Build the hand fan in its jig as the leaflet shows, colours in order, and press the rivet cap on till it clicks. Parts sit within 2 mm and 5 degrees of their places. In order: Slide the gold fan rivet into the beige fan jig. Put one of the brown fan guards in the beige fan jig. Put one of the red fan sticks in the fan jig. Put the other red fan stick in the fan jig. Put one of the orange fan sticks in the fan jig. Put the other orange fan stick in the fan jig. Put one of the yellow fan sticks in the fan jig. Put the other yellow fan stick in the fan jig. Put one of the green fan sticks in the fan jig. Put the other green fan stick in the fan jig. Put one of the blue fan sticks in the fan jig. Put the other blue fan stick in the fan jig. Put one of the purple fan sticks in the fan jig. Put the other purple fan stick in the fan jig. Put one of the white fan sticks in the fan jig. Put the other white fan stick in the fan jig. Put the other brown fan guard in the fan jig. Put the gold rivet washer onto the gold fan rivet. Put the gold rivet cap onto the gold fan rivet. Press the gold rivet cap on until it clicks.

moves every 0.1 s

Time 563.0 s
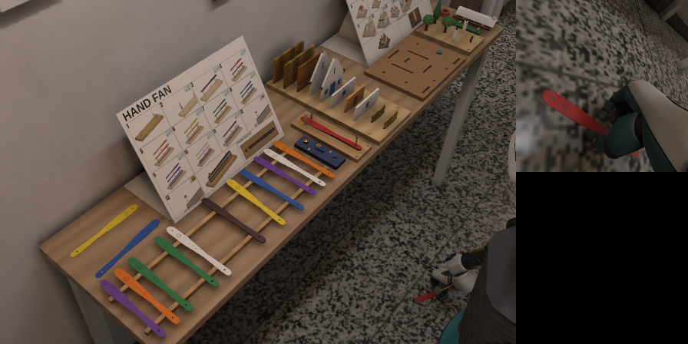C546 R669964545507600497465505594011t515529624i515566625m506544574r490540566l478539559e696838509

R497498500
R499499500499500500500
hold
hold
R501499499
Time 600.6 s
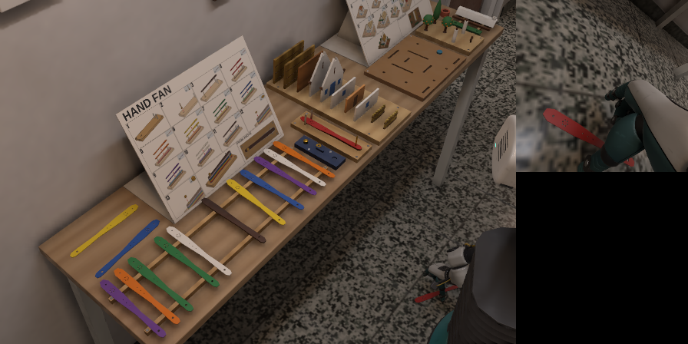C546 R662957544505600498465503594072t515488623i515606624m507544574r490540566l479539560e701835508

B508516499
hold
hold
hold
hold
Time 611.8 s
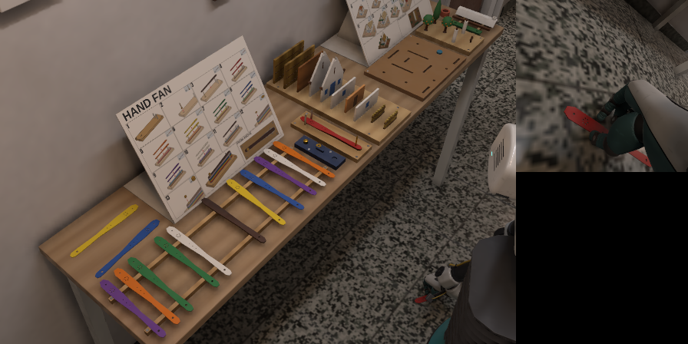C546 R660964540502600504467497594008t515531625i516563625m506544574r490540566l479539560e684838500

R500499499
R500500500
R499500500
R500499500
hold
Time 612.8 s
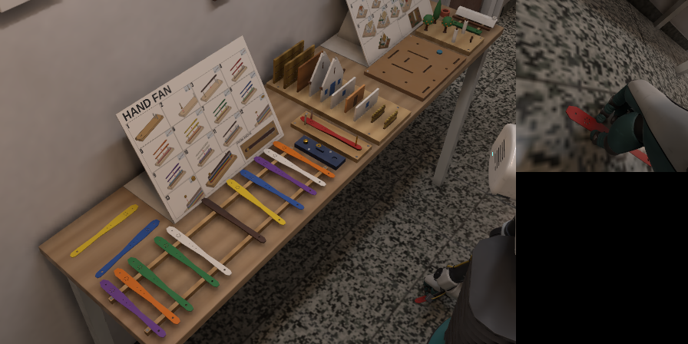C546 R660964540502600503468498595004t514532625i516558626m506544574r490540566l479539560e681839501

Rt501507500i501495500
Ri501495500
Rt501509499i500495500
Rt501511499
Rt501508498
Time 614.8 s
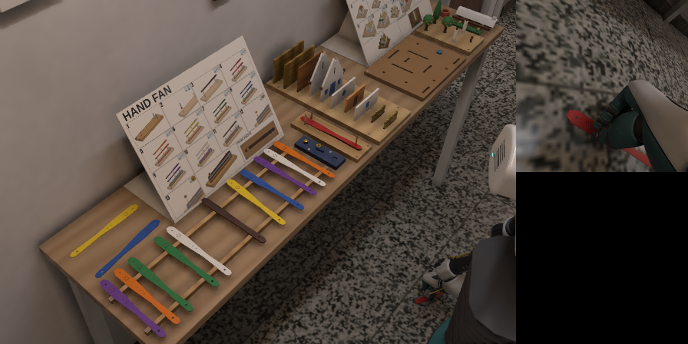C546 R659964540503600496468504594000t511532627i517546624m506544573r490541565l479539558e684838504

R501495498m500500501
R500495499
R500494499t502503499i499504501
R501493499t502497499i499509501
R501493499t502493499i498515501
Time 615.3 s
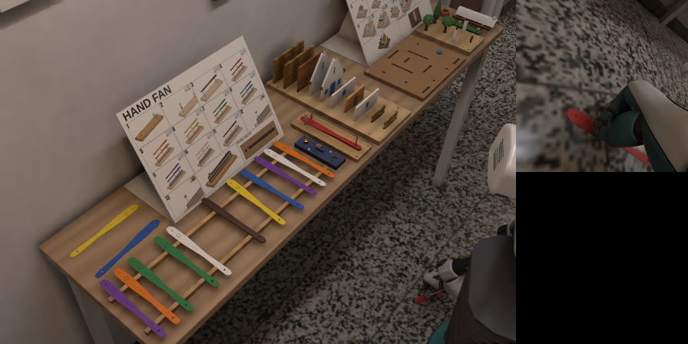C546 R659963540503600498467502595000t514538625i517551625m506544574r490540566l478539559e688838503

R501494500t501492499i498511500
R503496499502500500500i499508499
R503498499505500500500t500497500i500503499
R502499498
hold
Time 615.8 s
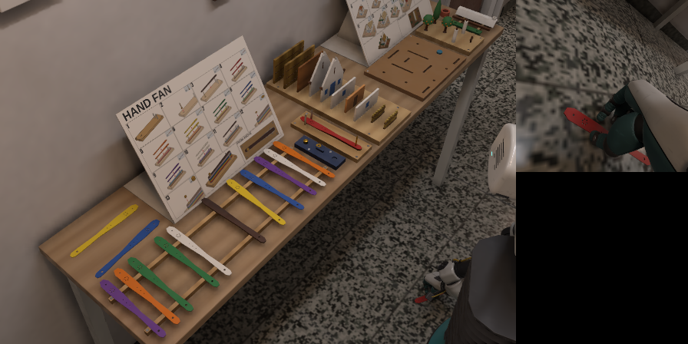C546 R660962539502600503467498595008t515530624i515562625m506544574r490540566l478539559e690838501

hold
hold
hold
R500501501500499499500
R499504502499499499500
R499503501
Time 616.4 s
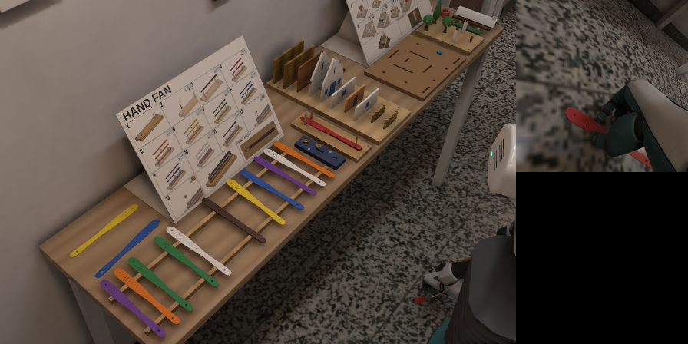C546 R659963540503600502467499594008t515530624i516563625m506544574r490540566l478539559e687838501

R500501500
hold
hold
hold
R501499499
R501500499499500500500
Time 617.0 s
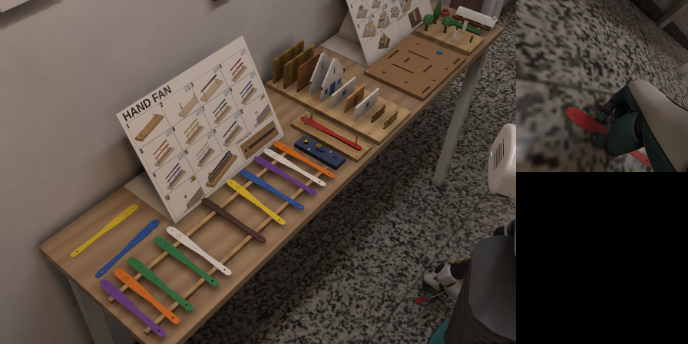C546 R659964540503600502467499594008t515530624i516563625m506544574r490540566l478539559e684838501

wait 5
R501498500
hold
hold
hold
Rt500506500i500496500
hold
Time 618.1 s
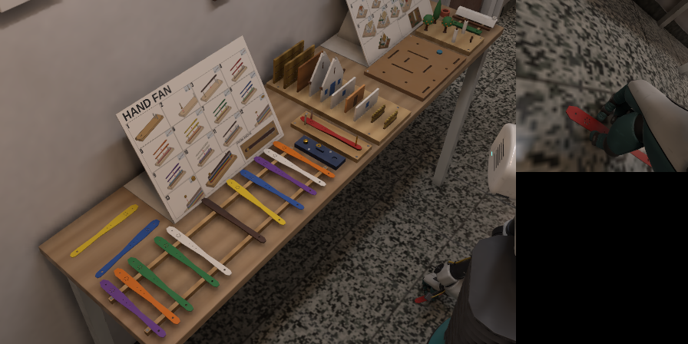C546 R660964540503600501467500594007t515531625i516562625m506544574r490540566l478539559e683838502

Rt500506500i500495500
Rt500505500i501495500
Rt500505500i501495500
Rt500505500i501494500
Rt500502500i501494500
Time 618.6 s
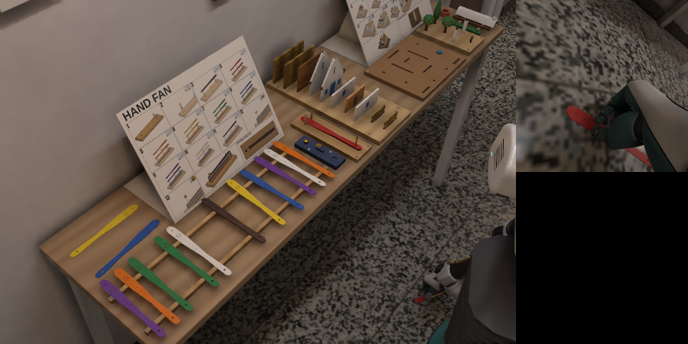C546 R660964540503600501467500594000t515539625i516556626m506544574r490540566l478539559e683838502

Rt500504499i500497499
Rt501506498i501495498m500500498r500500498l501500499
Rm500500497r500500497l501500498
Rm500500497
Rm500500497r500500497l500500498
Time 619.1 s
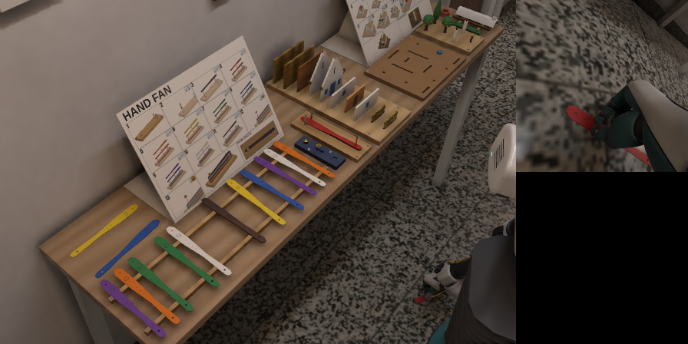C546 R660964540503600501467500594000t515539625i516556626m506544571r491540563l479539557e684838502

hold
hold
Rt500506498m500500498r499501499l500501499
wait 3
R500498499
hold
hold
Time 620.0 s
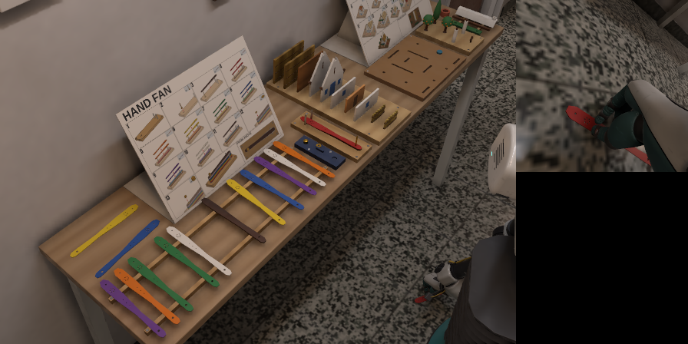C546 R660964540503600501467500594000t515539625i516556626m506544568r490541561l478540555e684838502

hold
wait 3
R500497499
hold
hold
R500497501
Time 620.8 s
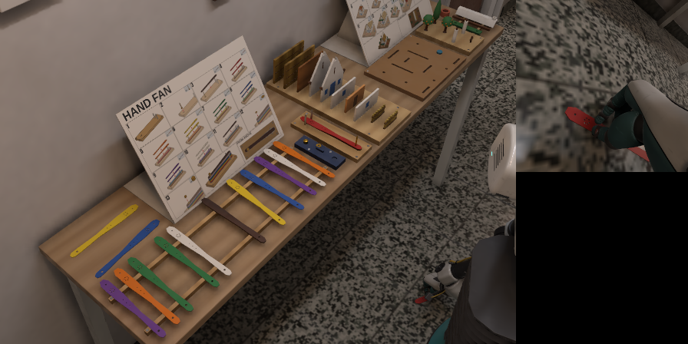C546 R660964540503600501467500594000t515539625i517556626m506544568r490541561l478540555e685838502

hold
hold
hold
R500497500
hold
R500497500
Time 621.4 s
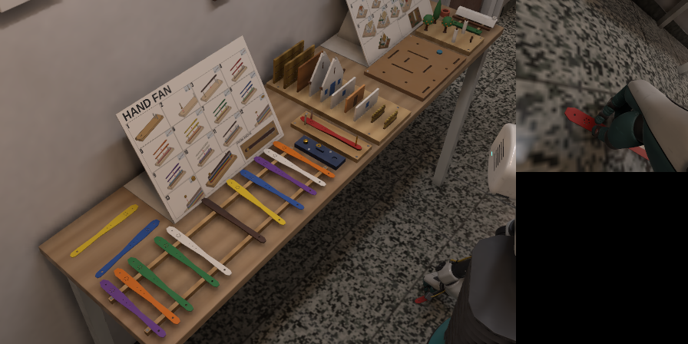C546 R660964540503600501467500594000t514539625i517556626m506544568r490541561l478540555e686838502

R500497500
R501496500
hold
hold
hold
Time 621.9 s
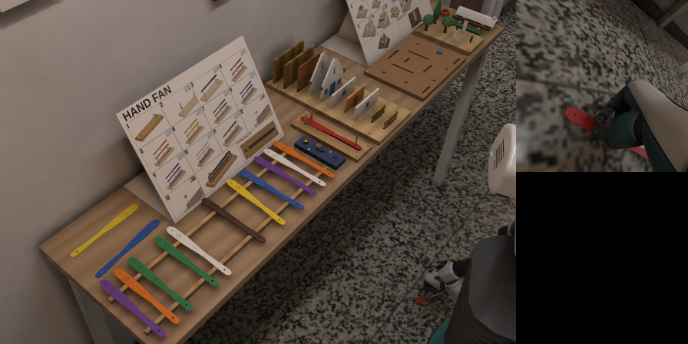C546 R660963540503600501467500594000t514539625i517556626m506544568r490541561l478540555e688838502

hold
hold
R499498499
hold
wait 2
R500496500
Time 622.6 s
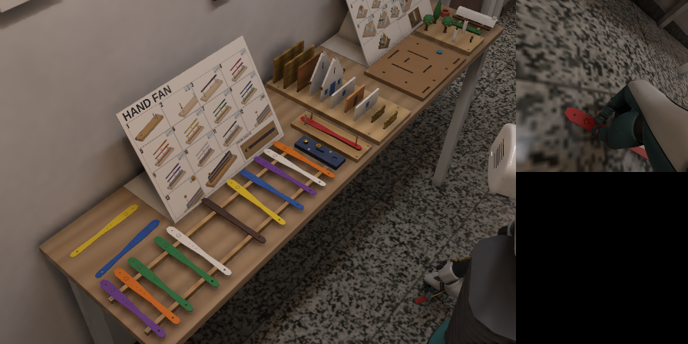C546 R659963540503600501467500594000t514539625i517556626m506544568r490541561l478540555e688838502

R500494500
R501492501500497500500
R500490501500494500500
R501486504500492500500
R502484507500491500500
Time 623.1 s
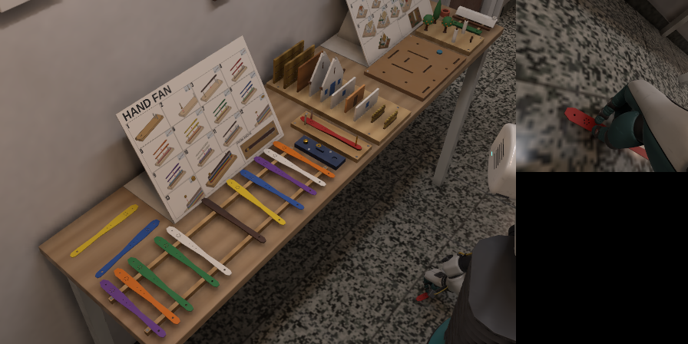C546 R660958541504600501459501591000t514539625i517556626m506544568r490541561l478540555e696836502

R503483510500491500500
R502483511500490501500
R503485510500490501500
R502487509500491500500
R501492505500495500500
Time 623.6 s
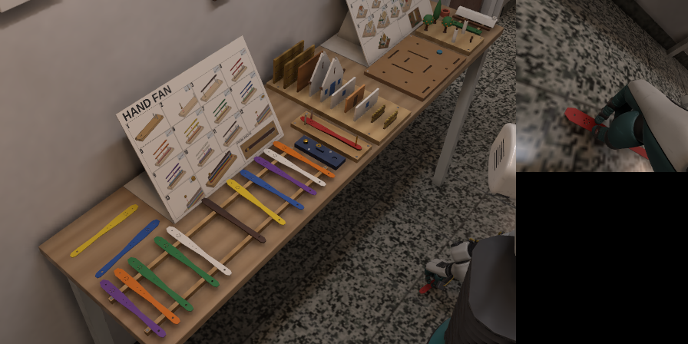C546 R661952546503600502444501583000t514539625i517556626m506544568r490541561l478540555e706832508

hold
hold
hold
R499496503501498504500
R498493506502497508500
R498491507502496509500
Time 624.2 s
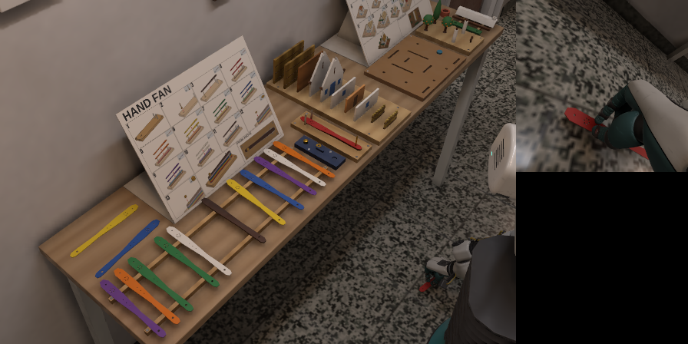C546 R660951547498600503442497581000t514539625i517556626m506544568r490541561l478540555e707831508

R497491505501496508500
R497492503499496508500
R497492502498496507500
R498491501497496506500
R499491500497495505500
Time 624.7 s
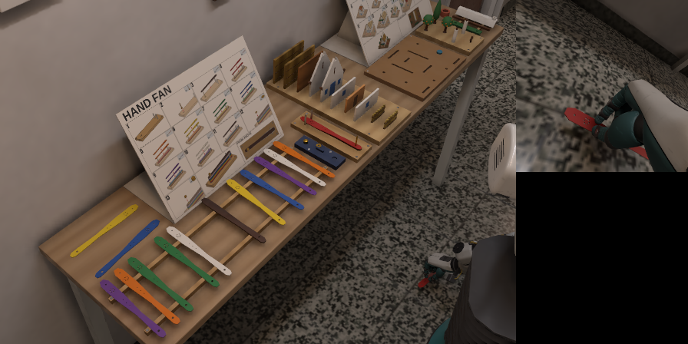C546 R658947549485599500437490577000t514539625i517556626m506544568r490541561l478540555e710830507

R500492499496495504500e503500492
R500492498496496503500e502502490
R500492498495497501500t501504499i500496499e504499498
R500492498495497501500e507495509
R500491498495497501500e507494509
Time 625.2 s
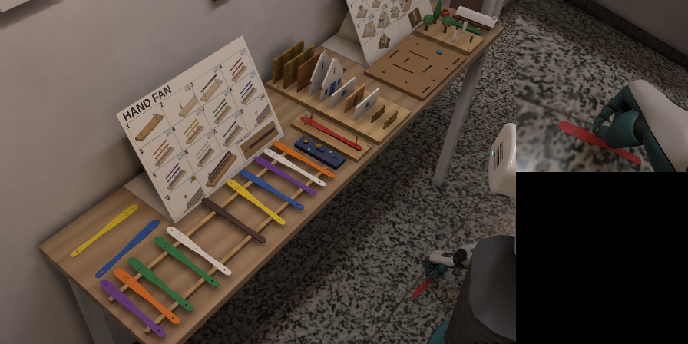C546 R658944548481598490432494573000t515542624i516553626m506544568r490541561l478540555e712829506

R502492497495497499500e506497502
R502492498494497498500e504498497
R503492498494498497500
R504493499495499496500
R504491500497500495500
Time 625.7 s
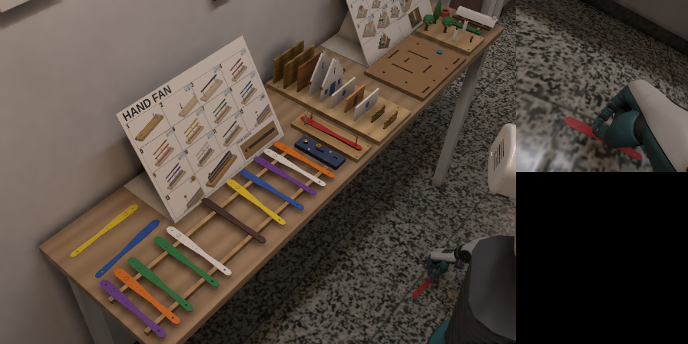C546 R660941547484597480429503570000t515542624i516553626m506544568r490541561l478540555e715828506

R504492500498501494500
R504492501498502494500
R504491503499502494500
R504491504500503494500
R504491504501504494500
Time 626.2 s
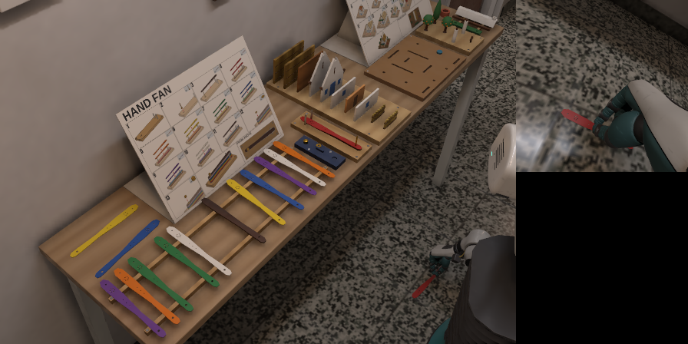C546 R663938548495597477432514572000t515542624i516553626m506544568r490541561l478540555e718827504

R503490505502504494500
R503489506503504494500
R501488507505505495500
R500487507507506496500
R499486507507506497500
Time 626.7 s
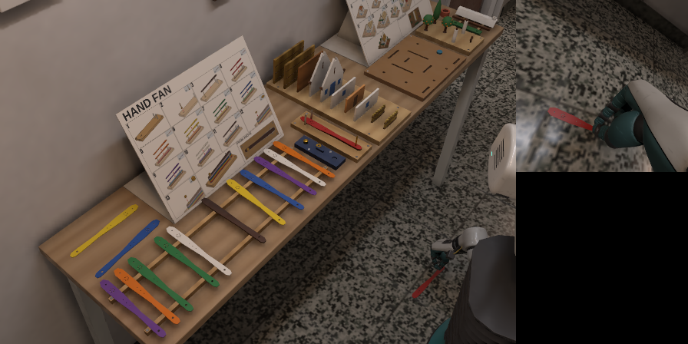C546 R664933551503599483440515578000t515542624i516553626m506544568r490541561l478540555e721825503

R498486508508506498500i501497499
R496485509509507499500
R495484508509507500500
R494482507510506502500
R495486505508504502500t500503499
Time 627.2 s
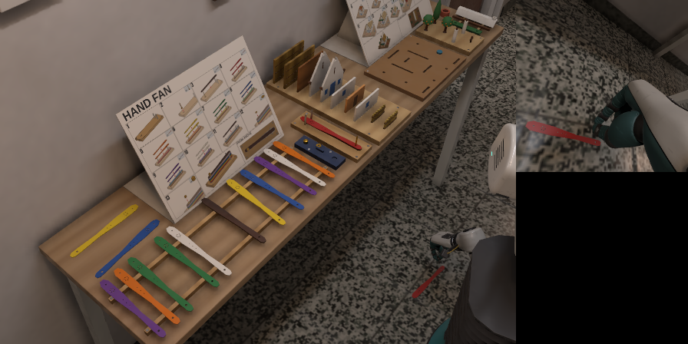C546 R662925556504600498450503586000t515542624i517553626m506544568r490541561l478540555e723824502

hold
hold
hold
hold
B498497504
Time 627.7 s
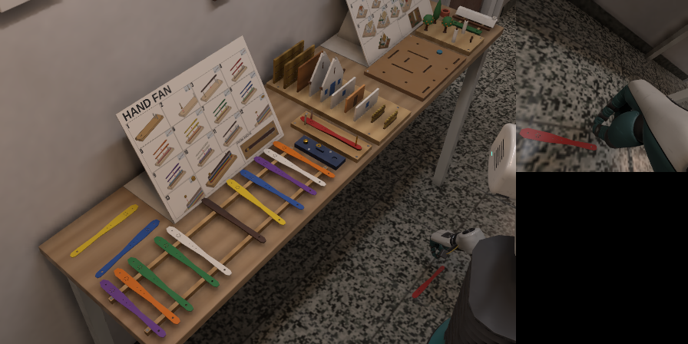C546 R661924557503600502451500587000t515542624i517553626m506544568r490541561l478540555e723824502

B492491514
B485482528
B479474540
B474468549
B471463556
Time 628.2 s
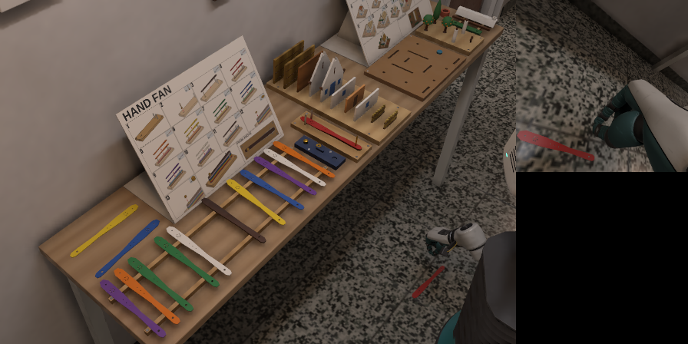C546 R659924560503600502441500581000t515542624i517553626m506544568r490541561l478540555e727824512

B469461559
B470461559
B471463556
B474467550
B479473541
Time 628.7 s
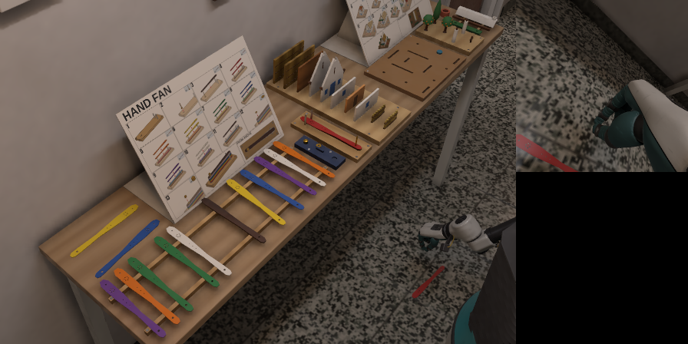C546 R653924565502600502425500566000t515542624i517553626m506544568r490541561l478540555e730824532

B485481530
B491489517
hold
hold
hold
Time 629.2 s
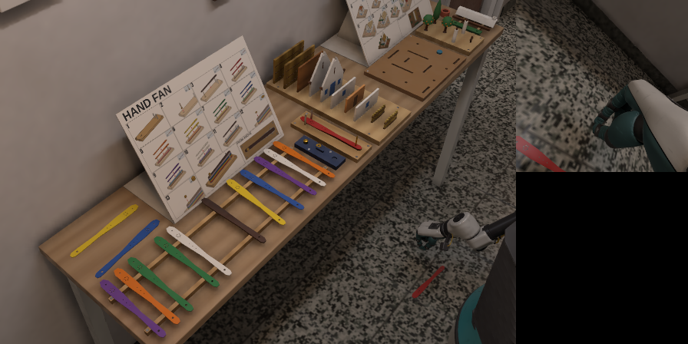C546 R652924566502600503422500563000t515542624i517553626m506544568r490541561l478540555e730824538

hold
hold
R503508494493496498500t500502499i500498499
R505518487487493496500t500497500i499502500m500500503r500500502l500499501
R504521483485491499500t500492500i499507500m500500505r500499503l501498503
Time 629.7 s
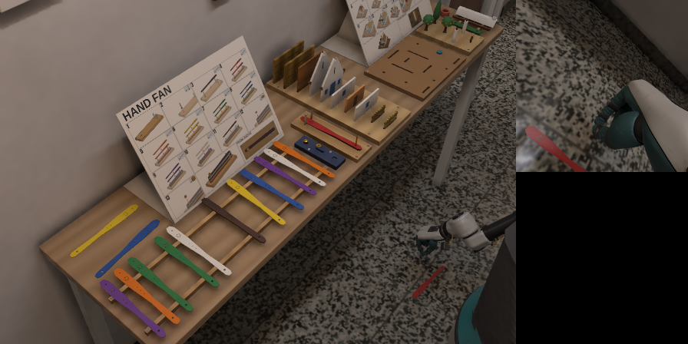C546 R653929562505599491418510557000t515540624i516554625m506544570r490541562l478540556e728825537

R501517483486491502500t500490500i499509500m500500502r500499505
R497513484488492505500i499507500m500500502r500499503l501499502
R494511484490493508500t500496500m500500502r500500502l500500501
R493508487493496510500l500501501
R492506490496498511500m500500502
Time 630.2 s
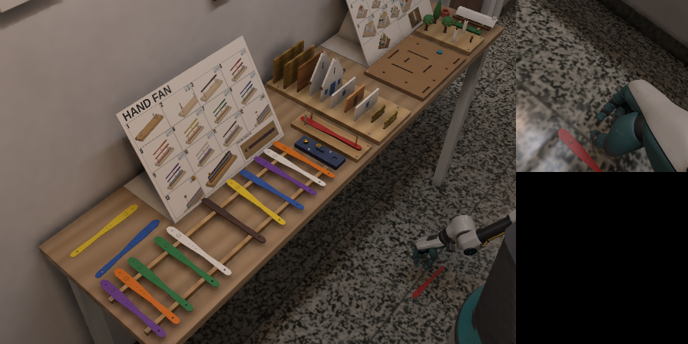C546 R650936554495596473411508545007t515531624i515562625m506544574r490540566l479539559e724828536

R491504493498499511500
R492503496501501509500
R494503499502502507500t500501500
R494503499502503507500e492504499
R493504500504505508500e491505496
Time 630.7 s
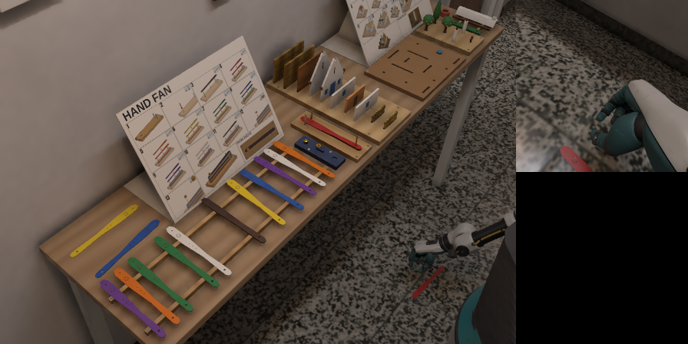C546 R645939553479595475412493548006t515532624i515562625m506544574r490540566l479539559e720830534

R493505501506506507500e490506494
R496505501506506504500e492503499
R498503502506506502500e494500504
R499503502505506500500
R500504501505506499500
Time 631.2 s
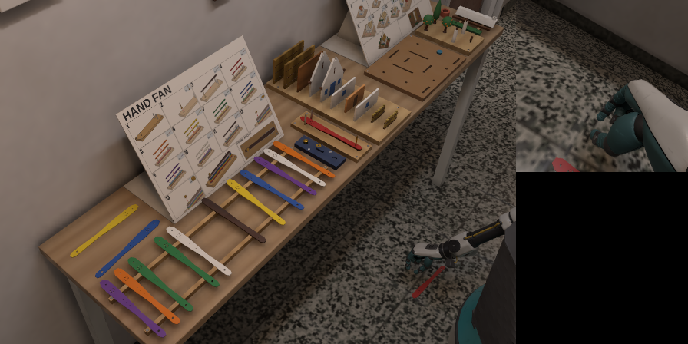C546 R643942554472595488419483556006t515532624i515562625m506544574r490540566l479539559e716831533

R502507501506507497500
R505509501507509495500
R508512499506510492500
R510513496505511489500
R513514491503510485500
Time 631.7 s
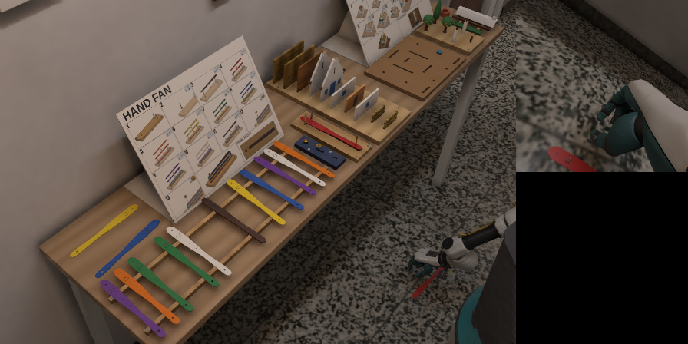C546 R647949554484599502428487568006t515532624i515562625m506544574r490540566l479539559e712833532

R515515485501509481500
R515517484499506484500
R511520488499503491500
R508520493
R505517495
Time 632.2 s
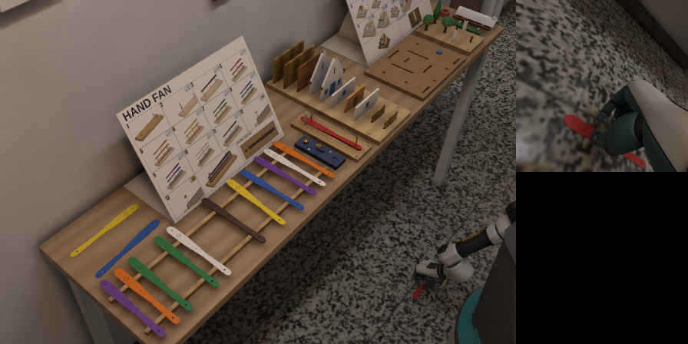C546 R654959548502600502432500573006t515532624i515562625m506544574r490540566l479539559e704836527

R504512497
R501507499
R500503499
hold
hold
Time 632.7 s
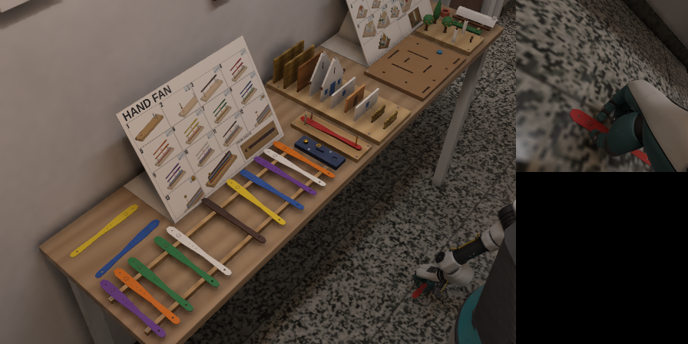C546 R654962547502600502432500573006t515532624i515562625m506544574r490540566l479539559e698838524

hold
R501500501
R501501501499500499500
R500501501
R500500501
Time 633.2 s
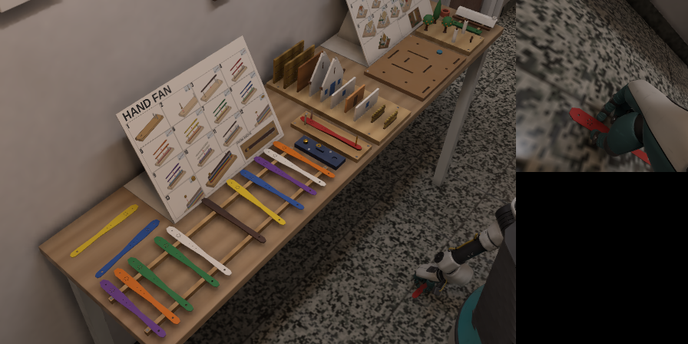C546 R655964548503600501432501573006t515532624i515562625m506544574r490540566l479539559e696838524

hold
hold
hold
R500499500
hold
R500499500
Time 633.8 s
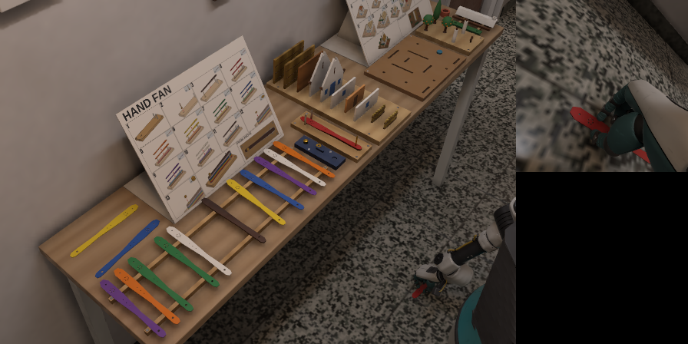C546 R655964548503600501432502573006t515532624i515562625m506544574r490540566l479539559e694838523

R499499500
R499499500
hold
R500498501
hold
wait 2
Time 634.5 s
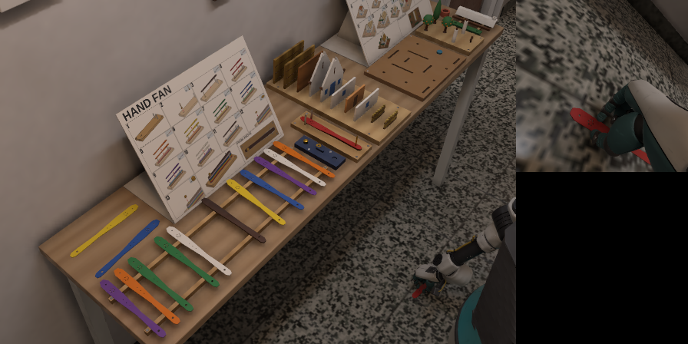C546 R654964548503600501432501573005t515532624i516561625m506544574r490540566l479539559e693838523

R501497500
R501496499
hold
R501497499
R501499499
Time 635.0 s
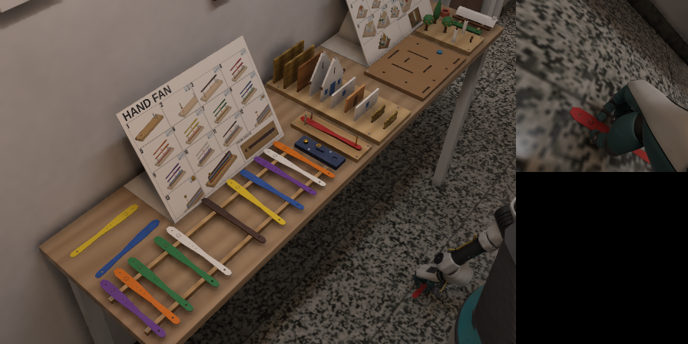C546 R655964548503600501432501573006t515532624i515562625m506544574r490540566l479539559e695838523

hold
R499500499
hold
R500499499
hold
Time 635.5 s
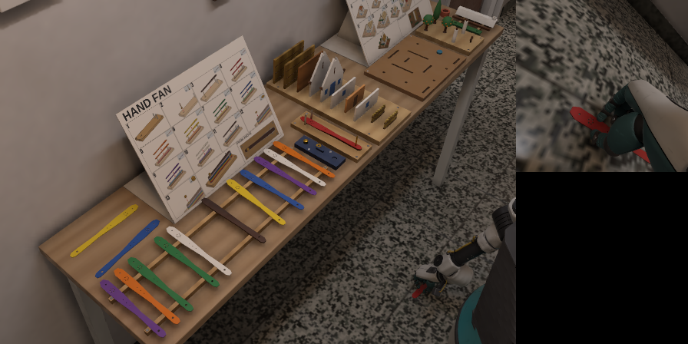C546 R655964548503600501432501573005t515532624i515561625m506544574r490540566l479539559e693838523

hold
Ri500501501
R500499499
R500499500
hold
R500499499
Ri499504501
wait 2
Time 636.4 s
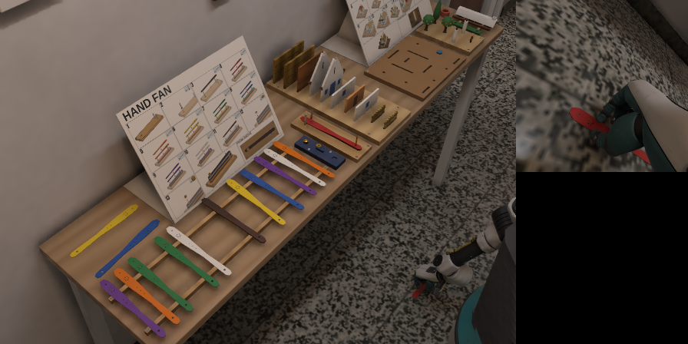C546 R655964548503600502432501573004t515532624i516560625m506544574r490540566l479539559e692838523

R500499499i499505501
R499499500
hold
Ri499506501
Ri499507501
hold
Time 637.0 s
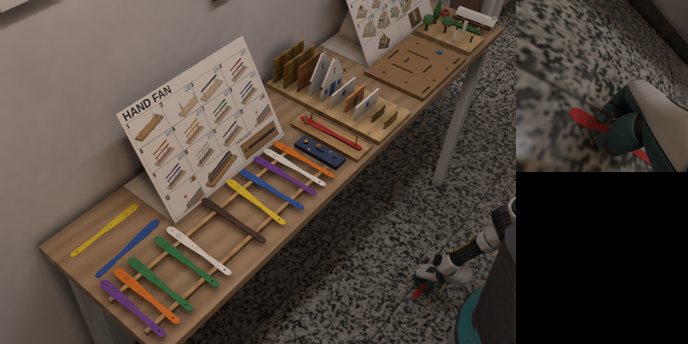C546 R655964548503600501432501573004t515532624i516559625m506544575r490540566l479539559e692838523

Ri499508502
hold
R499498500t501502500i500502501m500500499
R499497500t500500501i499503501m500500499
R500495499m500499500
R501494499t500499500m500500501
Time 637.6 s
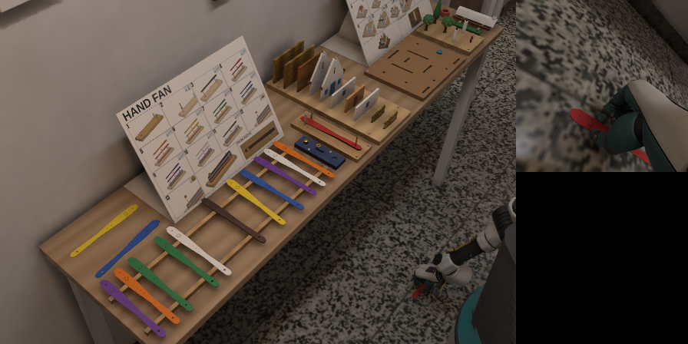C546 R654964548503600501432501573005t515533625i515562626m506544574r490540566l479539559e694838523

R501492500
R500491500i500499500
R501492500i500499500
R500494500m500500499
hold
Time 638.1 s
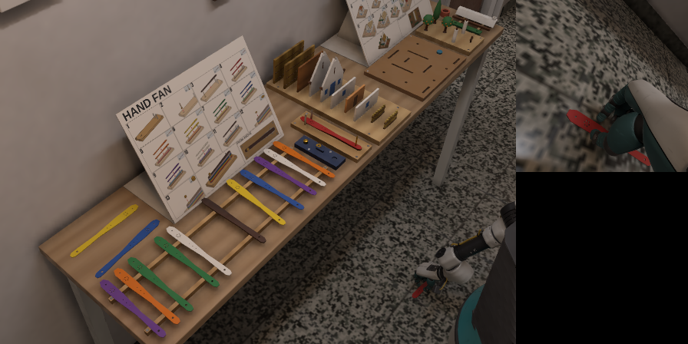C546 R654961548503600501432501573005t515532624i515561626m506544575r490540566l479539559e700837526

hold
hold
Rt500499501i500503501m500500501
Rt500489502i500510502m499500508
Rt500476503i501526502m498511533
Rt500463499i505535499m497541547
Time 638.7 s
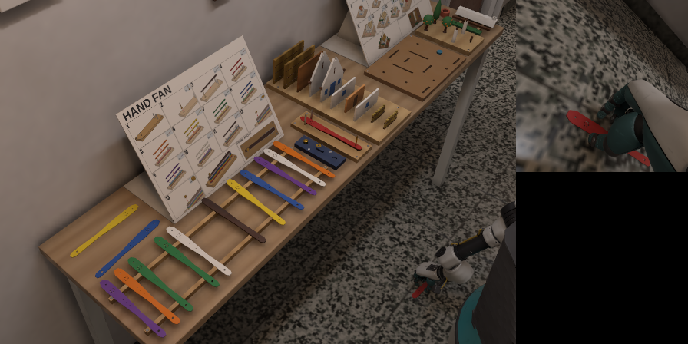C546 R654961548503600501432501573021t515522626i515572628m506544586r490540566l479539559e700837526

Rt501468498i505531497m500554541
Ri506519497m502545519
Rt500489498i505510498
Rm501514499
hold
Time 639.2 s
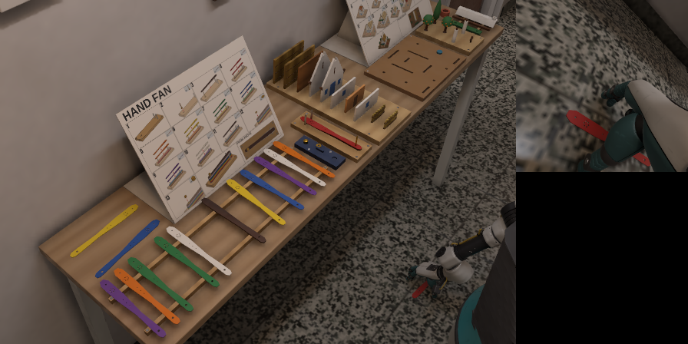C546 R654961548503600501432501573096t515489623i523605624m506600626r490540566l479539559e700837526

hold
hold
hold
R500498499500499502500t500506501i500495501m500496500
R500498498499499503500t500517501i500485501m500488500
